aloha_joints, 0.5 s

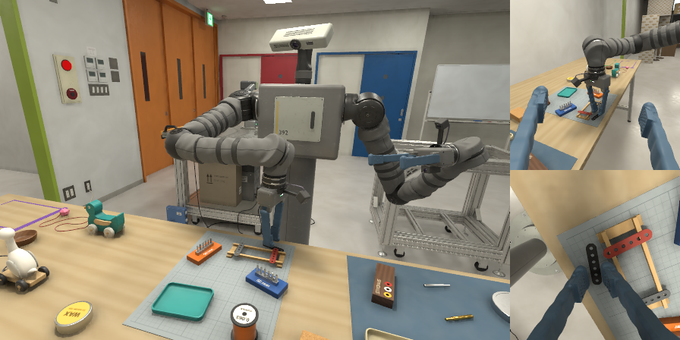R joints 72 18 -83 102 -145 116 -32, 458 -1 27, 0 -1 -100, 97 -25 0, 18. L joints -13 24 49 134 -94 106 -89, 323 284 248, 44 -89 -7, -88 -42 -20, 124. Camera 1090 143 430, -91 -28 -30, -30 95 2
[-0.233, 0.411, 0.859, 2.340, -1.632, 1.852, -1.547, 1.00, 1.263, 0.313, -1.451, 1.774, -2.534, 2.033, -0.566, 0.14]

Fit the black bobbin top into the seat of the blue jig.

[-0.233, 0.411, 0.858, 2.340, -1.632, 1.852, -1.547, 1.00, 1.262, 0.319, -1.494, 1.764, -2.502, 1.958, -0.529, 0.07]
